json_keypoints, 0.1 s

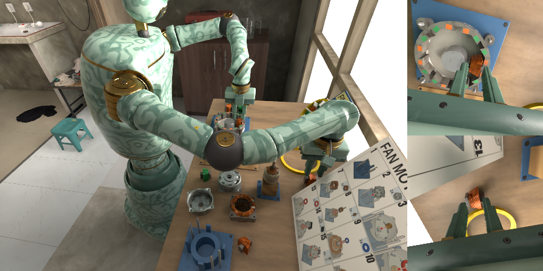R 640 -309 60, 0 1 -100, -99 12 0, 26. L 440 -14 69, 0 0 -100, 98 -18 0, 24. Base. Camera 357 -752 593, -7 76 -64, 100 4 -7
{"right": {"points": [640.1, -309.9, 180.1, 662.4, -312.0, 60.0, 616.7, -306.5, 60.2]}, "left": {"points": [440.6, -13.9, 188.7, 462.0, -17.7, 68.7, 418.4, -9.9, 68.8]}, "base": [0.0, 0.0, 0.000]}

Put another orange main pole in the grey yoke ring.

{"right": {"points": [640.4, -310.0, 166.3, 663.0, -312.2, 46.3, 617.2, -306.7, 46.4]}, "left": {"points": [438.9, 22.0, 208.2, 465.3, 18.8, 88.1, 411.5, 25.5, 88.3]}, "base": [0.2, -0.2, 0.000]}
